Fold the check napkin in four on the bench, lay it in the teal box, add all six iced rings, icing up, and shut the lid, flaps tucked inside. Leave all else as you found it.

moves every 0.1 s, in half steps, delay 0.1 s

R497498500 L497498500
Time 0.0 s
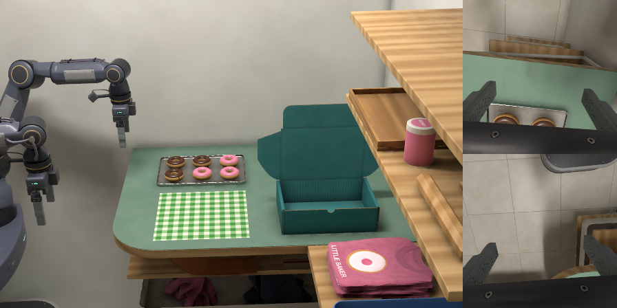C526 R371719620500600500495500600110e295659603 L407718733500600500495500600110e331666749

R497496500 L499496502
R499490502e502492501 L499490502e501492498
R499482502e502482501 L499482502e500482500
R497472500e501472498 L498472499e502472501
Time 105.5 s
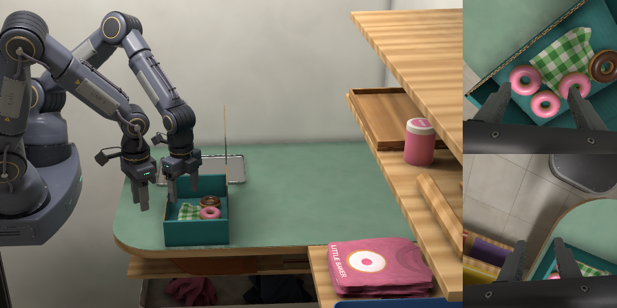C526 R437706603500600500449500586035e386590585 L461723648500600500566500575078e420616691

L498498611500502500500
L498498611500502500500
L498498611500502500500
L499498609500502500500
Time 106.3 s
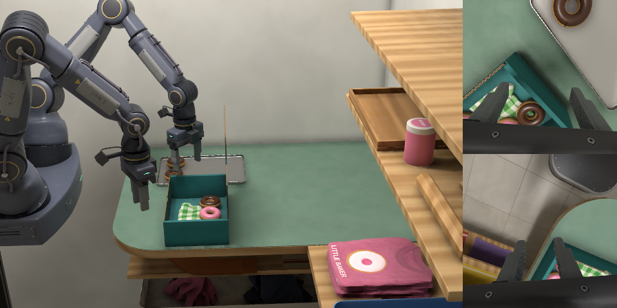C526 R437706604500600500449500586035e386590585 L460723694500600500569500573078e413609720

L473520603500504500500
L470524600500504500500
L467524601501504498500
L467526603501504498500
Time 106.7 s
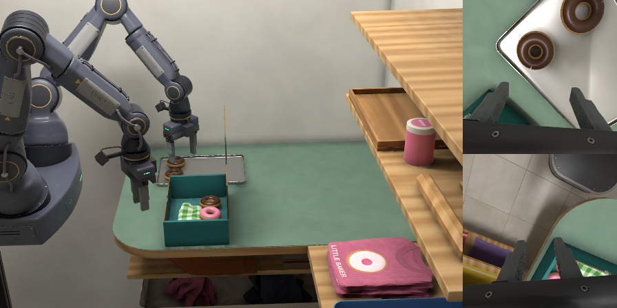C526 R437706604500600500449500586035e386590585 L455728716500600500571500570078e408609733

L466526605500504500500
L470524598
L475518579502502501500
L484510550
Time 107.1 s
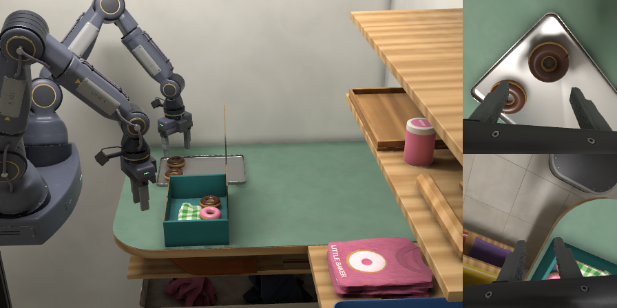C526 R437706604500600500449500586035e386590585 L449733737500600499573500569078e403611744

L491504523
hold
hold
hold
hold
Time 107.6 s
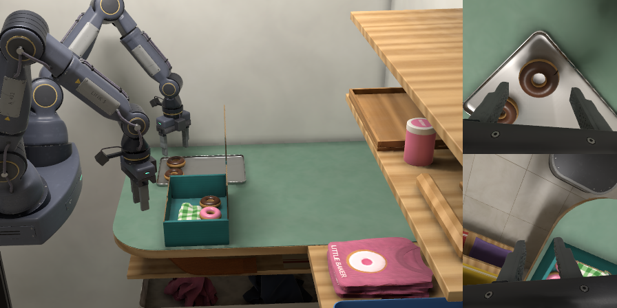C526 R437706604500600500449500586035e386590585 L447734742500600500573500568078e401612747

hold
L498498496
hold
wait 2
L497518500500496500500
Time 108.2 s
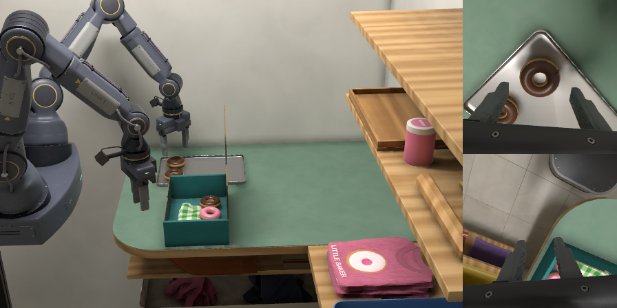C526 R437706604500600500449500586035e386590585 L447734741500600500573500568078e401612746

L497536500500490500497
L497546500
L497542500
L497538500
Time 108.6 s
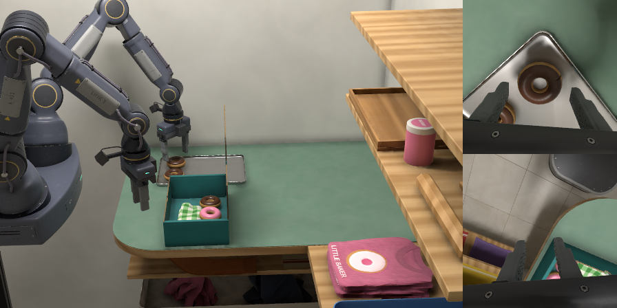C526 R437706604500600500449500586035e386590585 L447740741499600500570500572077e405616747

L498528499500498497497
L498514499
L498502499500500500497
L498498499
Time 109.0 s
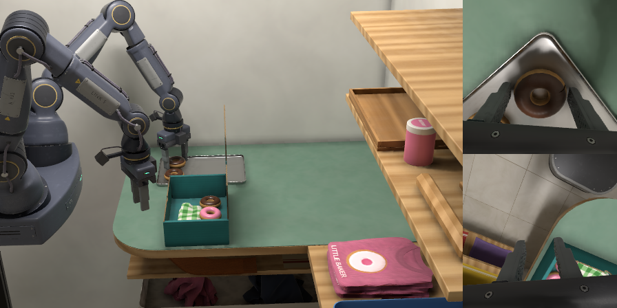C526 R437706604500600500449500586035e386590585 L447747741500600500569500572072e408620747

L498498499500500500497
hold
L497498500500500500497
hold
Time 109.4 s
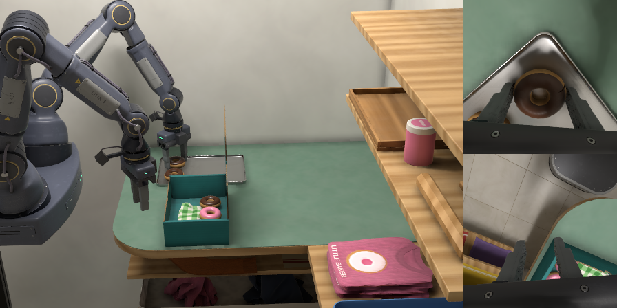C526 R437706604500600500449500586035e386590585 L447747741500600500569500572066e408620747

L500494500
L500470500500500500497
L501442496
L505422478
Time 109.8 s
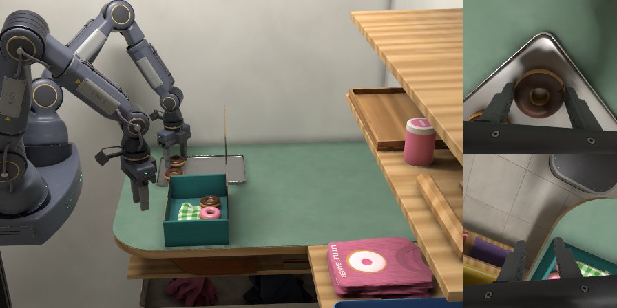C526 R437706604500600500449500586035e386590585 L447745742500600500569500572063e407619747

L512420455
L521438429500498500497
L528462408500496500500
L533474397500496500500
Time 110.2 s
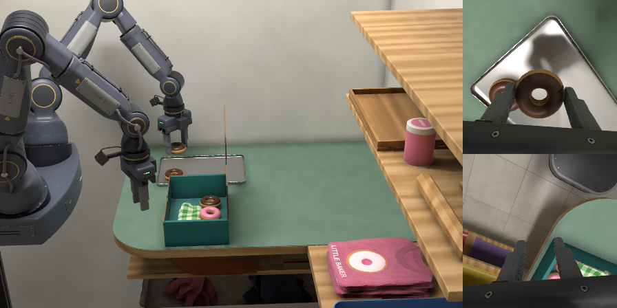C526 R437706604500600500449500586035e387590585 L450730733500600500569500573061e402609742

L534476395500496500500
L531478395500496500497
L529480398
L524482394500498500500
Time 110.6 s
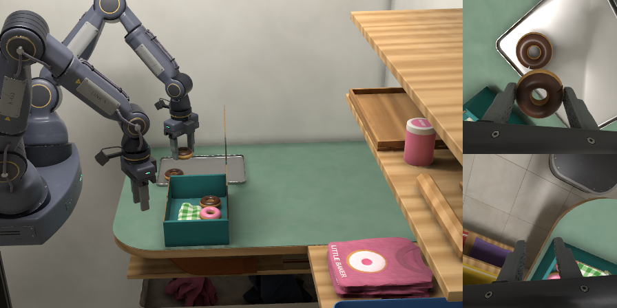C526 R437706604500600500449500586035e387590585 L457725712500600500567500575059e408608731

L517488394500498500500
L508496391498498499497e527510447
L504500390e528514445
L500504392
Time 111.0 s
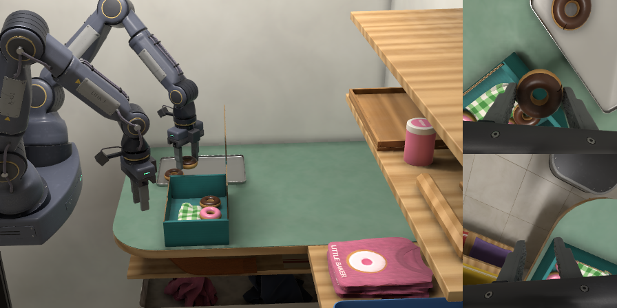C526 R437706604500600500449500586035e386590585 L461723689500600500566500576057e413609719

L498504391
L495506391
L496504397500500500497
L496502418500500500496
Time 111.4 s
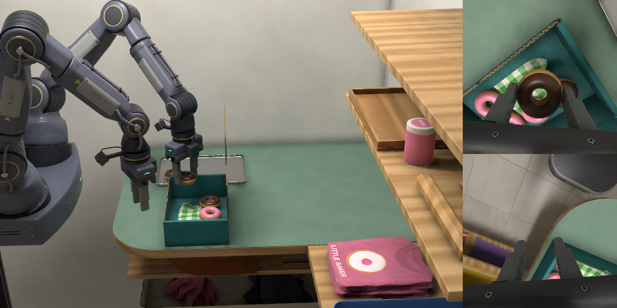C526 R437706604500600500449500586035e386590585 L461724666500600500566500576056e418612705

L497502445500500500508
L498500475
L498500493498500499508
hold
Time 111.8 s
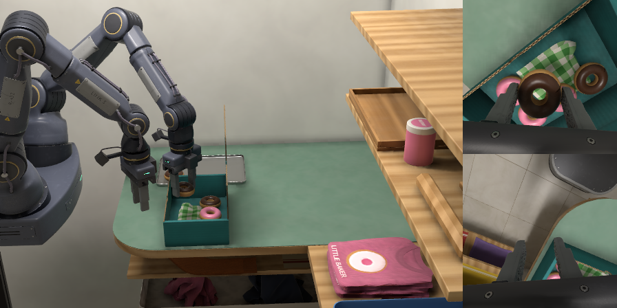C526 R437706604500600500449500586035e386590585 L460725654500600500565500576054e420614697

L499498502
hold
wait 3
L499498504
hold
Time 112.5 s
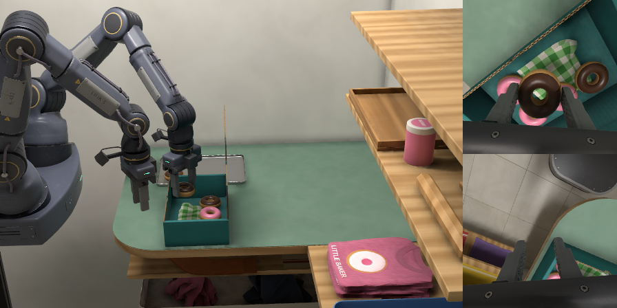C526 R437706604500600500449500586035e386590585 L461724653500600500565500576054e420614697

hold
hold
L497524500
L497550500
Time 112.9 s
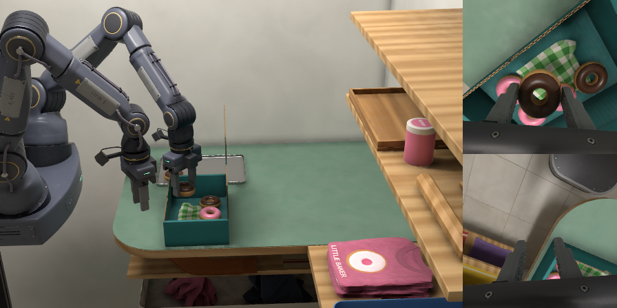C526 R437706604500600500449500586035e386590585 L461724654500600500565500576054e420614697

L499566502
L499566502500500500500
L499558502
L499544502
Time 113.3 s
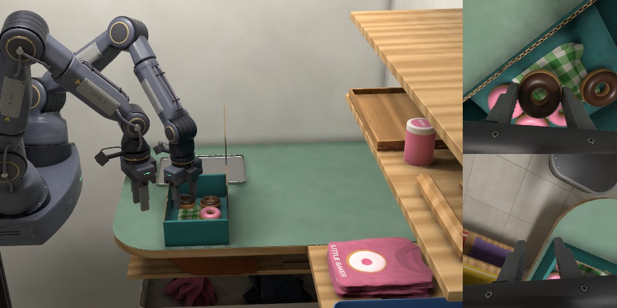C526 R437706604500600500449500586035e386590585 L461737654500600500565500576054e424621694

L499534502
L497528500500500500518
L497516500
hold
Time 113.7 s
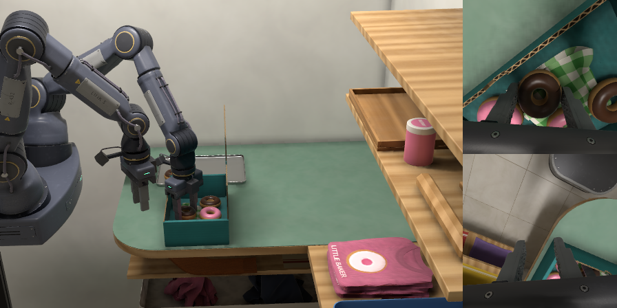C526 R437706604500600500449500586035e386590585 L461745654500600500565500576054e427626691

hold
hold
hold
hold
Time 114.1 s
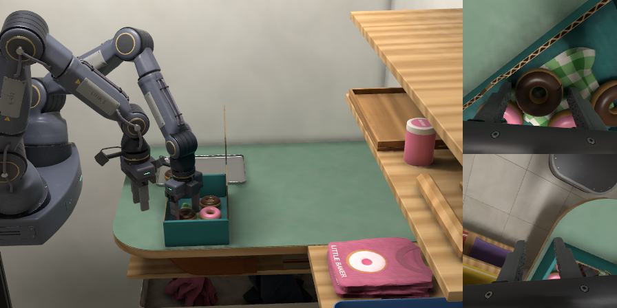C526 R437706604500600500449500586035e386590585 L461746654500600500565500576072e427627691

hold
L500472500
L500442500
L497412500
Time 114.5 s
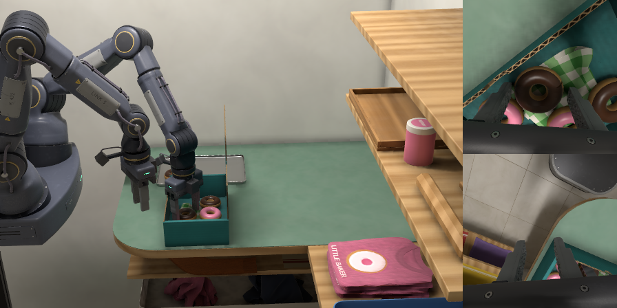C526 R437706604500600500449500586035e386590585 L461742654500600500565500576072e427625692

L496404507500500500507
L500416537500502500500
L500440571500504500500
L499470597500506500500
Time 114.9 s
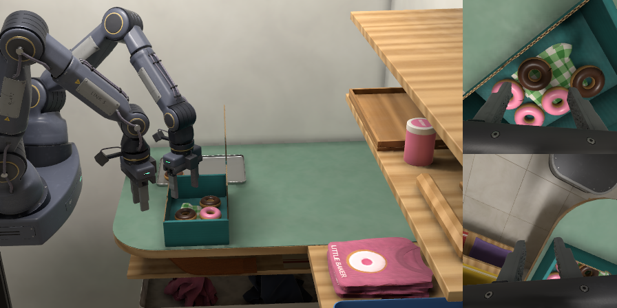C526 R437706603500600500449500586035e386590585 L461725658500600500566500575072e420614698

L500488605500506500500
L499498607502506501500e485494574
L496500607502506501500
L492504609500508500500
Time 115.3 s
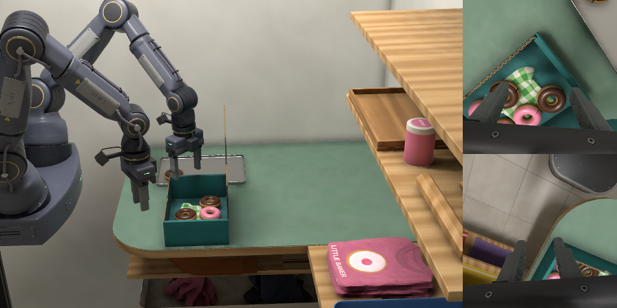C526 R437706604500600500449500586035e386590585 L461722680500600500570500572079e416610713

L482512605500508500500
L470524598500510500500
L461532590500512500500
L453538589501514498500
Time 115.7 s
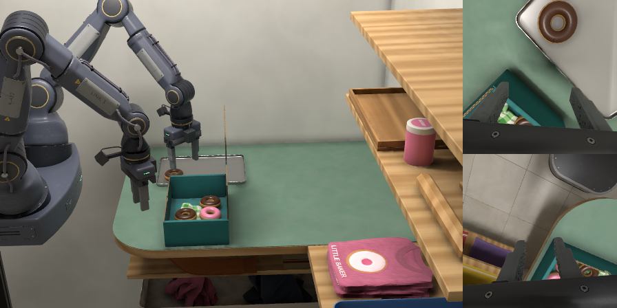C526 R437706604500600500449500586035e386590585 L457726701500600500574500567079e411609726

L453538583501512498500
L463530563500508500500
L472520542500506500500
L486510520
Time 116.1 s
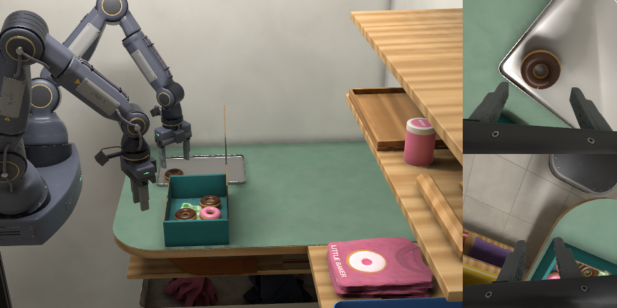C526 R437706604500600500449500586035e386590585 L449733717500600500579500561079e407610735

hold
hold
hold
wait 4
L498518499500494500500
